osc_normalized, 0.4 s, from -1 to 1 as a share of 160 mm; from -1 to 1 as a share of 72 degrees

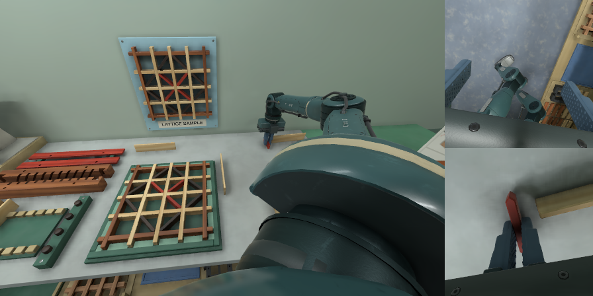R 335 -704 23, 0 0 -100, -69 -73 0, 9. L 309 387 147, 0 0 -100, 72 -69 0, 110. Base. Head -50 38. Camera 85 -66 495, 51 -60 -62, -77 -64 0

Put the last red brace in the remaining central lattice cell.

[0.011, 0.041, 0.279, 0.000, 0.000, 0.021, 1.00, 0.000, 0.000, 0.000, 0.000, 0.000, 0.000, -1.00, 0.000, 0.000, 0.000, 0.000, 0.000]
